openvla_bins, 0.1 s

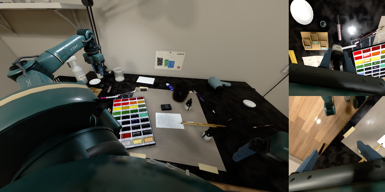R 298 195 232, 0 75 66, -70 -47 54, 110. L -296 -153 632, 1 75 66, 94 22 -27, 29. Base. Head 46 41. Camera 476, 0 -75 -66

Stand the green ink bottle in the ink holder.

128 128 128 128 128 128 255 109 132 137 127 122 121 0 128 128 128 128 128
